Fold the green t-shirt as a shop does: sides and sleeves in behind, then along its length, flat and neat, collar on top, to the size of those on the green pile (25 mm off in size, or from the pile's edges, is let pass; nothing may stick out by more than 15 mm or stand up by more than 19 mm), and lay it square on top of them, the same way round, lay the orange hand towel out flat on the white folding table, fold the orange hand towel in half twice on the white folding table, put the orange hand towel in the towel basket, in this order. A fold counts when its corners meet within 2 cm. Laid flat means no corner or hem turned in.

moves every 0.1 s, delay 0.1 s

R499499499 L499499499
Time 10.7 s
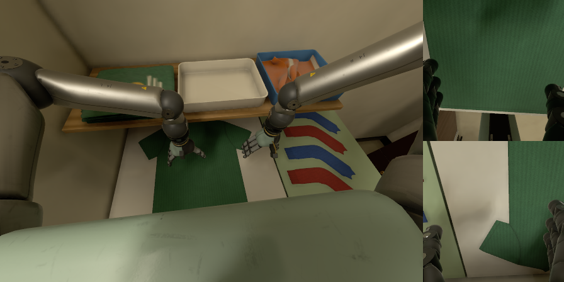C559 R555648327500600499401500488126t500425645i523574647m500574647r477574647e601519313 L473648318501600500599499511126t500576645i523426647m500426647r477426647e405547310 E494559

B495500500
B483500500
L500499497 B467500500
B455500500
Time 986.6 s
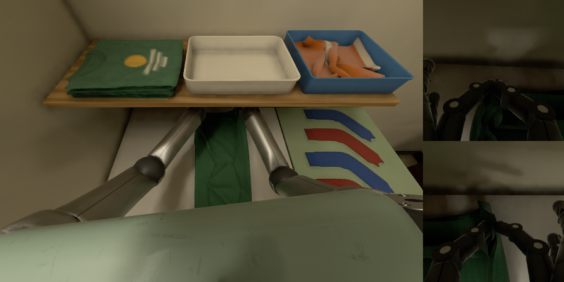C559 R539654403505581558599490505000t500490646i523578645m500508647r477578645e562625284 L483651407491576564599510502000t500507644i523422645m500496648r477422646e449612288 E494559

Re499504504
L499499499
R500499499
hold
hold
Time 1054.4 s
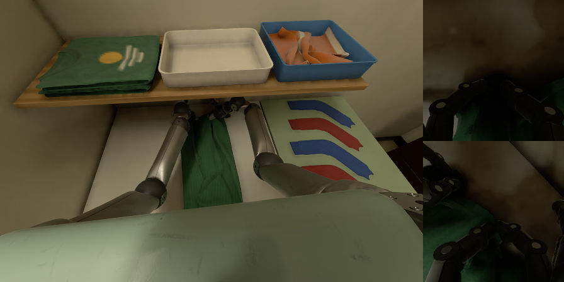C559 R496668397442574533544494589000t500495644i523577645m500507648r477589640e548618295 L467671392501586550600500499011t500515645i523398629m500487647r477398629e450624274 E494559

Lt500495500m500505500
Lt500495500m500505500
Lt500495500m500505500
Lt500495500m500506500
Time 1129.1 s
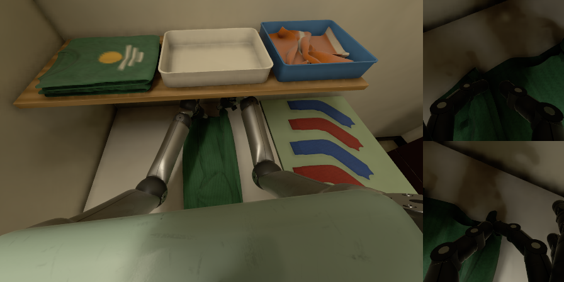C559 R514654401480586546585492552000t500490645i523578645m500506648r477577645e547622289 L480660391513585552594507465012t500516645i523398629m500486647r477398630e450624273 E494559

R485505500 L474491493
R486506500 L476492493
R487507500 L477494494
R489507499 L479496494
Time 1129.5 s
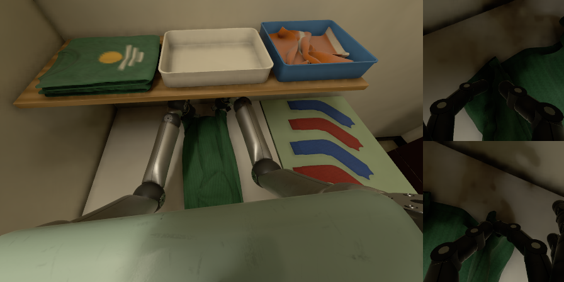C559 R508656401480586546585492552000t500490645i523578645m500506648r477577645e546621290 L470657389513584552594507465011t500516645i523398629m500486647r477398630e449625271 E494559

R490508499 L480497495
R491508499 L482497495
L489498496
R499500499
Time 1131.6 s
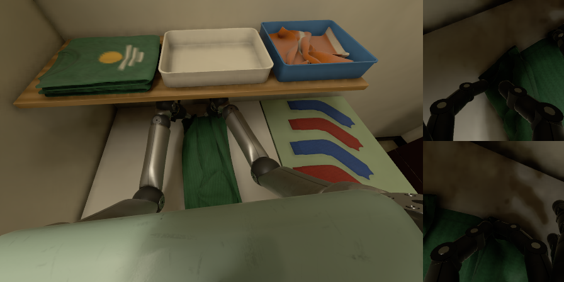C559 R498669401481586547585491552000t500490645i523578645m500506648r477577645e546621291 L461656387513585552594507465011t500516645i523398629m500486647r477398630e449627268 E494559

R508497493
R509498493
R509499493
R507500494
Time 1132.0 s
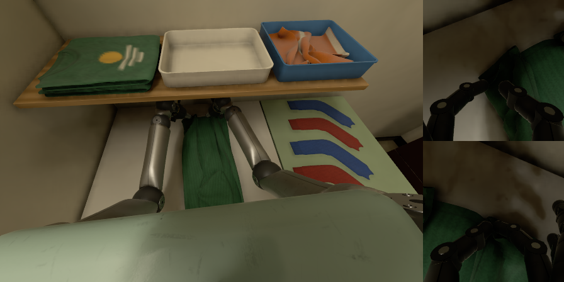C559 R502668399481586547585491551000t500490645i523578645m500506648r477577645e548623288 L461656387513585552594507465011t500516645i523398629m500486647r477398630e449627268 E494559

R504500497
hold
R500499499
hold
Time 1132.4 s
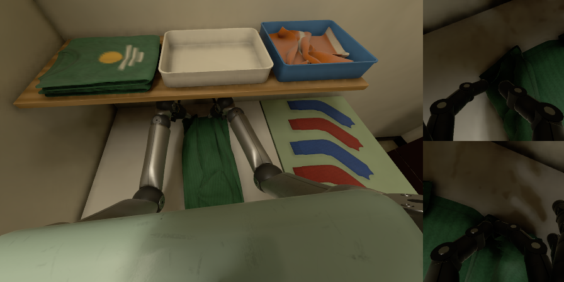C559 R504668397481586547585491551000t500490645i523578645m500506648r477577645e548624287 L461656387513585552594507465011t500516645i523398629m500486647r477398630e449627268 E494559

hold
R498500499499499501500
R496500499
R495501500
R496501500
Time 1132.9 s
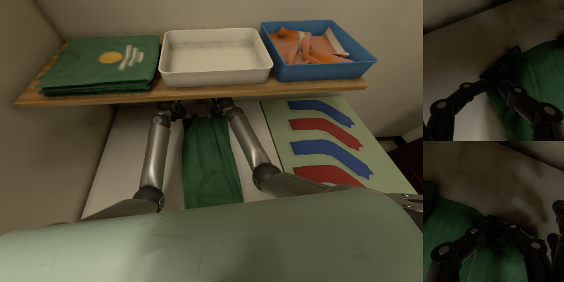C559 R502669397480587546585492552000t500490645i523578645m500506648r477577645e547623287 L461656387513585552594507465011t500516645i523398629m500486647r477398630e449627268 E494559

R497500499
R499499499
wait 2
Rt500531479i500501499m500453461r500501500
R500499499500500501500t500520487i500509495m500467477r500509496
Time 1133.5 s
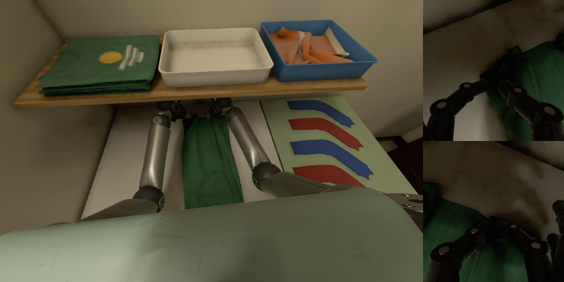C559 R501669398480587546585492552000t500490645i523578645m500506648r477577645e547623287 L461656387513585552594507465011t500516645i523398629m500486647r477398630e448627268 E494559

Rt500501497i500519489m500495494r500518490
R500499499499500501500t500490500i500518489m500512499r500518489
R500499499499500501500t500489500i500515489m500514499r500515489
R500499499t500487501i500509492m500515500r500511492
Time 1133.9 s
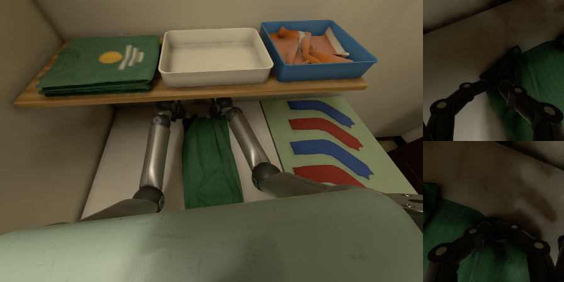C559 R501669398479587545585494552005t500487644i523595636m500510645r477594636e546623287 L461656387513585552594507465011t500516645i523398629m500486647r477398630e448627268 E494559

R500499499500500501500t500494501i500507494m500507501
Ri500504497m500502501
R500499499500500501500t500501500m500499500
Rt500507498i500497503m500491497r500497502
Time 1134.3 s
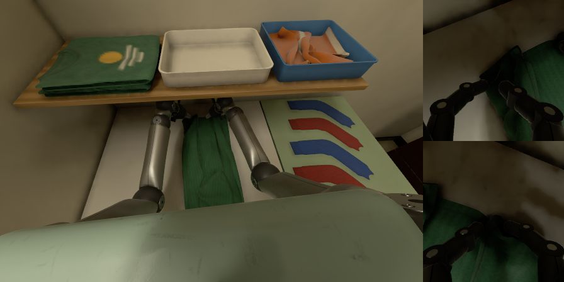C559 R501669398478587545585495552024t500478645i523603629m500520647r477603629e546623287 L461656387513585552594507465011t500516645i523398629m500486647r477398630e448627268 E494559

Rt500512496i500494505m500484494r500494505
Ri500494505m500487495r500494505
Rt500506499i500494505m500494499r500494505
Rt500501501i500494505m500501502r500494505
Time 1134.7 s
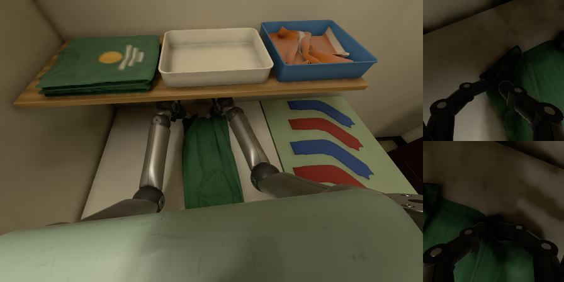C559 R501669398477586545585495552002t500488642i523598633m500507642r477597633e546623287 L461656387513585552594507465011t500516645i523398629m500486647r477398630e449627268 E494559

Rt500499501i500494505m500503502r500493505
R500496499t500499501i500496503m500503502r500494504
R501490499500500499500i500501499r500498501
R501485500t500499501i500504497m500503502
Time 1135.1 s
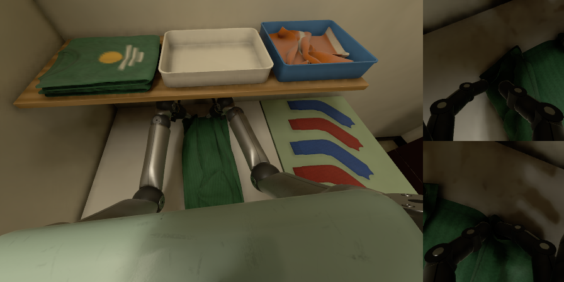C559 R502668397477587545585495552005t500487643i523592638m500510644r477590639e546623287 L461656387513585552594507465011t500516645i523398629m500486647r477398630e449627268 E494559

R502484500501500499500r500503498
R505484498501499499500t500493501i500508494m500507501r500512491
R508484497501497500500t500493501m500507501e502500500
R506489497
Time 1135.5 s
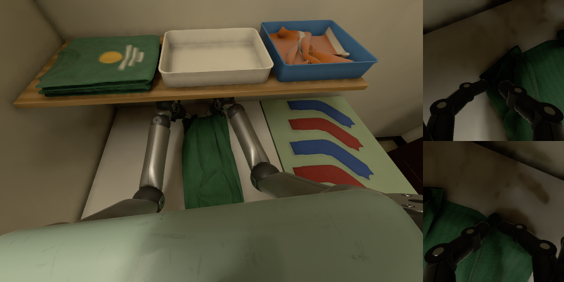C559 R503662397479586545585493553009t500486644i523597634m500513646r477594636e546623287 L461656387513585552594507465011t500516645i523398629m500486647r477398630e449627268 E494559

Ri500504496
Rt500498500
R500499499i500504496r500501499
Ri500504496
Ri500504496 Le491499504
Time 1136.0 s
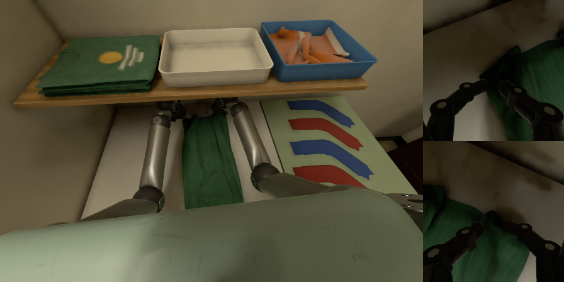C559 R504660397477586545584494554021t500480645i523599633m500519646r477602630e546623287 L461656387513585552594507465011t500516645i523398629m500486647r477398630e449627268 E494559

Le485499505
Le485498506
Le486497507
R501499499500499500500t500497500i500504496m500503500 L499499499500501500500t500503500m500497500e488496508
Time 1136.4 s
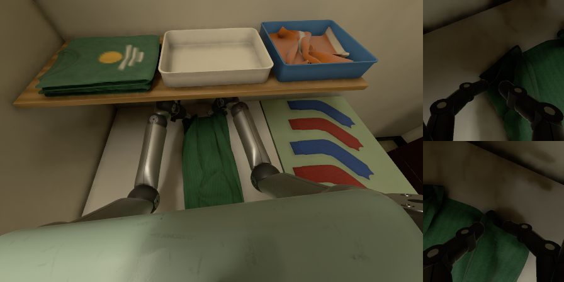C559 R504660397477586545584494554021t500480645i523598633m500519646r477603629e546623287 L461656387512585552594507466011t500516645i523398629m500486647r477398630e444626269 E494559

R502499499500495500500t500494500m500506500 L500499500499505499500t500506500m500494500e499496508
R503499499499492501500t500491500m500509500 L500500500499508498500t500509500m500491500
R504499499499491501500t500489500m500511500 L501500500499509498500t500511500m500489500
R504499500499490501500t500488500i500504496m500512500 L501500501499510499500t500512500m500488500
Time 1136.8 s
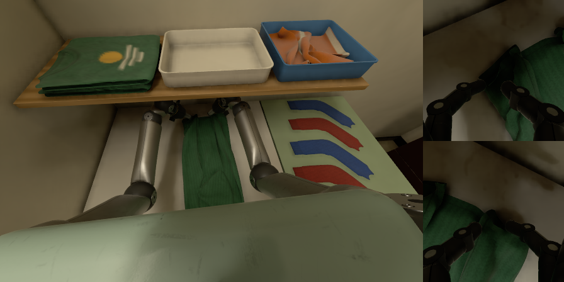C559 R505660397473586542579495561033t500474645i523598633m500525647r477603629e544623287 L461656387518585550591506458023t500521645i523398629m500480647r477398630e444625272 E494559

R504499500499489501500 L501500501499510499500t500513500m500488500
R505499499499488501500m500505500 L501501501498511499500t500511500m500490500
R504500499498488501500 L501501502498512499500t500507500
R504499500498488501500i500504496 L501501502498512498500
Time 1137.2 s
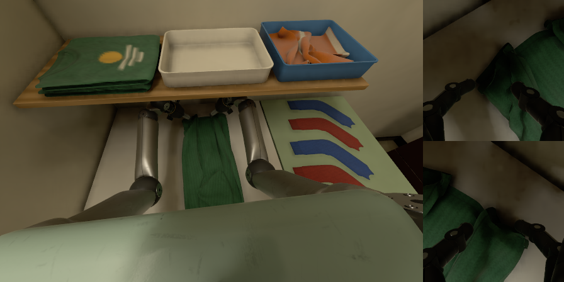C559 R507660397465587536568497574052t500464645i523598633m500535647r477603629e540619291 L461657388527586545583503444049t500534645i523398629m500467647r477398630e448621278 E494559

R504500499498487501500 L502501501498512498500
R504500499498486501500 L502501501499513499500
R503499499498487501500 L502502502499513499500
R503499500499487501500i500504496 L503503502498513499500
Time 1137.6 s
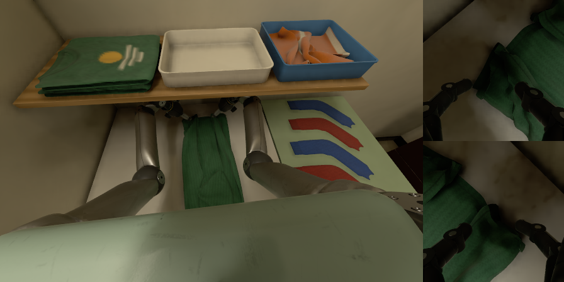C559 R508661397459587527554499584053t500464645i523598634m500535647r477603629e539616296 L462658388535586538573501431053t500536645i523398629m500465647r477398630e449617283 E494559

R502501500498487500500 L503503502498513500500
R503501499498487500500 L503503502498512500500
R503500499498488500500 L503503502498511500500
R502501499499489500500i500504497e514483519 L503503501498511500500
